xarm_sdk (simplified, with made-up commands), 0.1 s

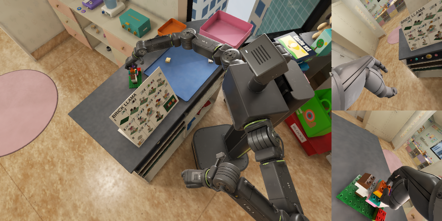R 620 -496 113, 0 0 -100, 100 -7 0, 3, tips 15 29 87, 15 53 91, 5 36 57, -8 33 52, -18 33 47. L 381 300 360, 0 0 -100, -97 26 0, 30, tips 13 -10 104, 12 -69 105, 5 -37 63, -8 -34 55, -17 -32 50. Base. Camera 454 389 1157, -2 -45 -89, -99 15 -6
right.set_servo_cartesian([619.6, -496.3, 112.7, 179.9, -0.2, 86.0])
right.set_gripper_position(28)
right.move_thumb(14.7, 29.3, 87.3)
right.move_index(15.3, 52.6, 90.8)
right.move_middle(5.3, 36.5, 57.4)
right.move_ring(-8.1, 33.4, 52.0)
right.move_little(-17.5, 32.8, 46.8)
left.set_servo_cartesian([381.3, 299.7, 360.3, 179.8, -0.3, -104.9])
left.set_gripper_position(317)
left.move_thumb(12.7, -9.9, 104.2)
left.move_index(12.3, -68.6, 105.5)
left.move_middle(5.4, -36.6, 62.7)
left.move_ring(-8.2, -33.6, 55.1)
left.move_little(-17.5, -32.4, 50.1)
base.move(0.0, 0.0, 0.0)

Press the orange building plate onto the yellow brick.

right.set_servo_cartesian([620.5, -496.2, 124.4, 179.9, -0.2, 86.0])
right.set_gripper_position(0)
right.move_thumb(15.3, 30.6, 88.6)
right.move_index(15.9, 49.2, 89.2)
right.move_middle(5.3, 36.5, 55.3)
right.move_ring(-8.2, 33.5, 51.2)
right.move_little(-17.5, 32.8, 45.4)
left.set_servo_cartesian([382.0, 299.2, 360.6, 179.9, -0.3, -104.9])
left.set_gripper_position(318)
left.move_thumb(12.1, -9.9, 104.9)
left.move_index(12.4, -68.7, 105.5)
left.move_middle(5.4, -36.6, 62.8)
left.move_ring(-8.2, -33.7, 54.5)
left.move_little(-17.2, -32.5, 50.2)
